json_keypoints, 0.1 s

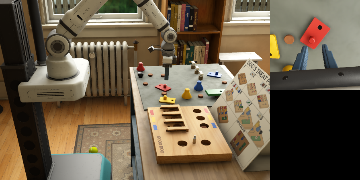R 565 60 80, 0 0 -100, 14 99 0, 29. Base. Camera 363 -1428 751, 2 89 -45, 100 -2 0
{"arm": {"points": [565.3, 60.2, 200.3, 561.4, 35.3, 80.4, 568.2, 84.2, 80.2]}, "base": [0.0, 0.0, 0.000]}

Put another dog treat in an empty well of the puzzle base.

{"arm": {"points": [565.3, 114.9, 198.5, 565.7, 90.0, 78.6, 563.5, 139.3, 78.5]}, "base": [0.1, 0.0, 0.000]}
